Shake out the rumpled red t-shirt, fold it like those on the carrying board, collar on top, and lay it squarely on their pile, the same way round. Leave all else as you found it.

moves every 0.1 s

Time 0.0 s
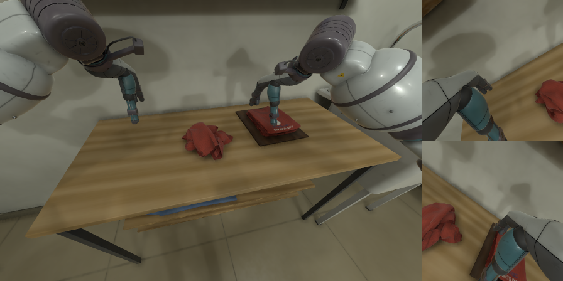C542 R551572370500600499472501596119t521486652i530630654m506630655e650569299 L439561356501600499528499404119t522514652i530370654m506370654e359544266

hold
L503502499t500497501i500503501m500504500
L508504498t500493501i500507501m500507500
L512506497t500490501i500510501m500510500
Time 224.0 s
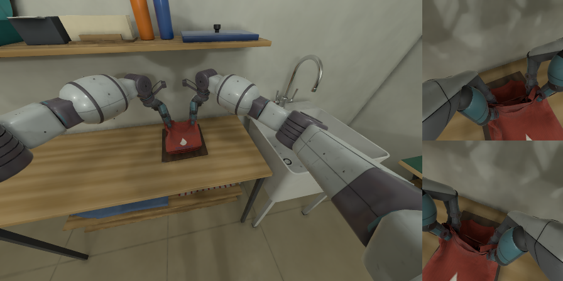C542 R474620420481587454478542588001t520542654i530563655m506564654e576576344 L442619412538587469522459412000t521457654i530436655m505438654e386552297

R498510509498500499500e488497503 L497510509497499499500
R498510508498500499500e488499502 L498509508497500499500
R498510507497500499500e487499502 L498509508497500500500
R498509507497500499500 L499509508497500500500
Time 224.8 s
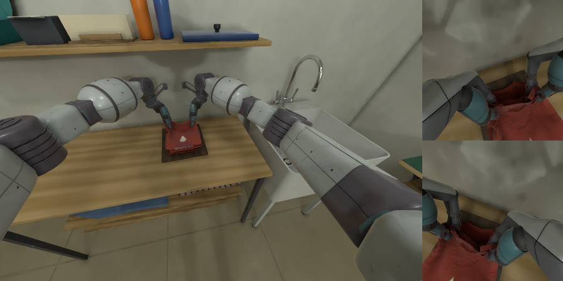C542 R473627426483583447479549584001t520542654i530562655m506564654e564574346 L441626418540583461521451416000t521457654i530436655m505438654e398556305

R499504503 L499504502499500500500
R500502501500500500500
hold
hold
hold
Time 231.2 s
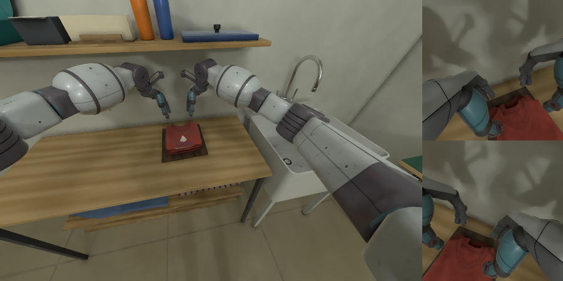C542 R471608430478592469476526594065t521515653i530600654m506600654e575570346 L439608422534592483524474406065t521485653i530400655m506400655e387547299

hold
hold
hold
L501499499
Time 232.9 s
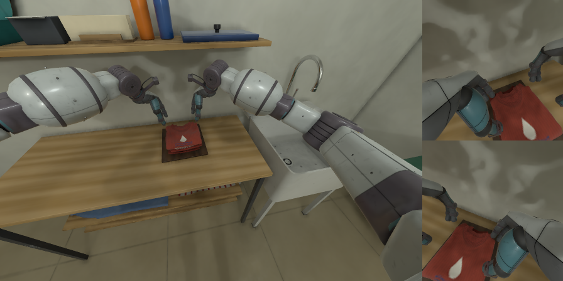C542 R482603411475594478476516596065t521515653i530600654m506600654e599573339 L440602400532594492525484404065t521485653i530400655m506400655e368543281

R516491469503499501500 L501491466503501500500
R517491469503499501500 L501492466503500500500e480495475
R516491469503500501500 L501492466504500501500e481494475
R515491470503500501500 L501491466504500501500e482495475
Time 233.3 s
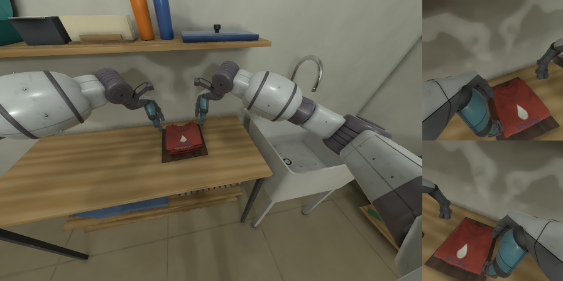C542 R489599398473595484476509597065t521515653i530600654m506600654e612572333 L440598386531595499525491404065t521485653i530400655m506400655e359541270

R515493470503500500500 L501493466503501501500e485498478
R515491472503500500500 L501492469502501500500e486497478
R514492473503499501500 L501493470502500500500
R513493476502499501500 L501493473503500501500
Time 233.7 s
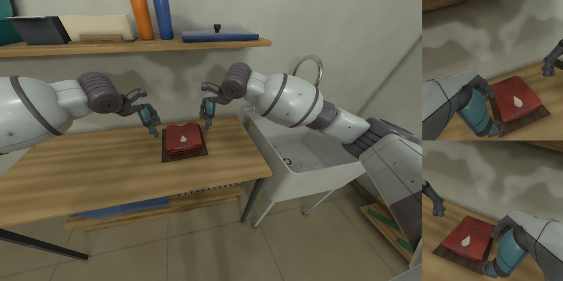C542 R495595386472596490476503597065t521515653i530600654m506600654e623571327 L441595372530595504525496403065t521485653i530400655m506400655e352541260

R512495478502500500500 L501495475502500501500
R509495481502500500500 L501495479502500500500
R507496484 L500497483
R505498491500500500500 L500499490500501500500
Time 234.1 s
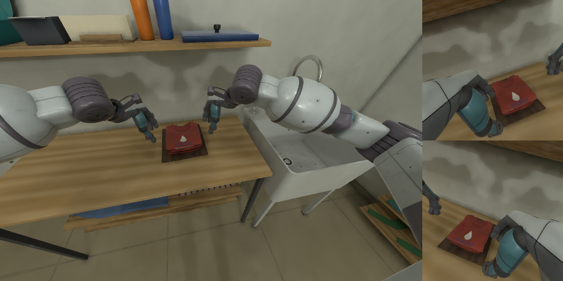C542 R500593377472596493476500597065t521515653i530600654m506600654e629570323 L441593362529596507525500403065t521485653i530400655m506400655e348541253

R502499498
hold
hold
hold
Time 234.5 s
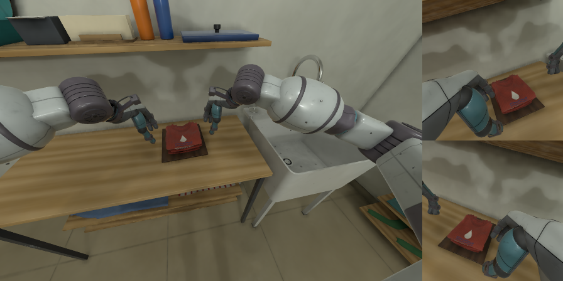C542 R500593377472596493476500597065t521515653i530600654m506600654e630570322 L442593362529596507524500403065t521485653i530400655m506400655e348541252

hold
hold
R499500500
hold
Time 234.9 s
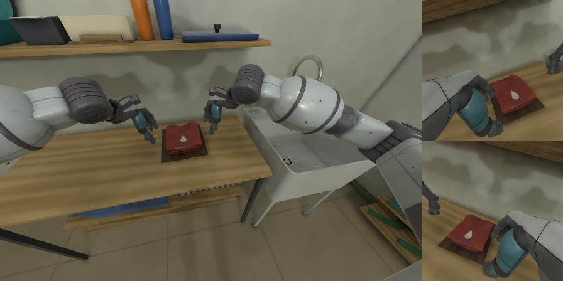C542 R500593377472596493476500597065t521515653i530600654m506600654e630570322 L442593362529596507524500403065t521485653i530400655m506400655e348541253

hold
hold
hold
hold
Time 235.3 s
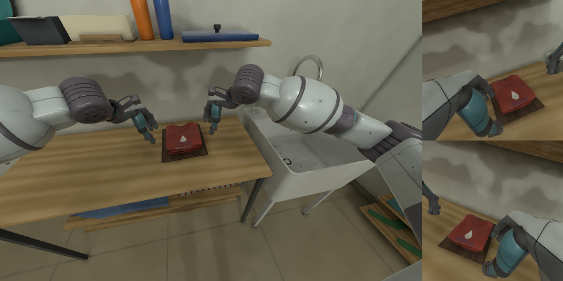C542 R500593377472596493476500597065t521515653i530600654m506600654e630570322 L442593362529596507524500403065t521485653i530400655m506400655e348541252

hold
hold
hold
hold
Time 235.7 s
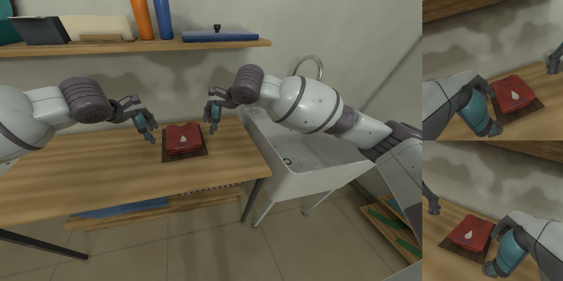C542 R500593377472596493476500597065t521515653i530600654m506600654e630570322 L442593362529596507524500403065t521485653i530400655m506400655e348541252

done
